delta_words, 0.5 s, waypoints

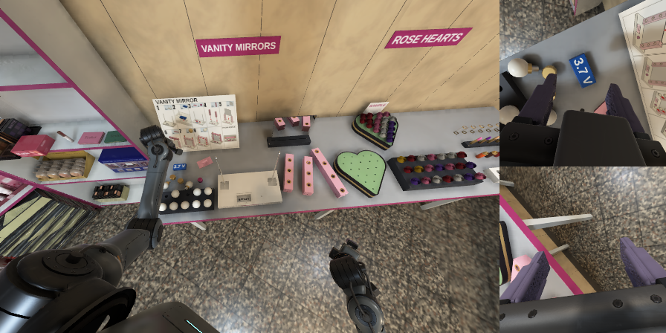R 357 715 20, 45 86 24, -48 46 -75, 94. L -405 709 450, -14 98 14, 48 -6 87, 68. Base. Head 29 61. Camera 836, 0 87 49, 100 0 0

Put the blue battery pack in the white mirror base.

R right 0 L right 7 down 54 away 9 tipnear 6 ccw 34 tipright 10
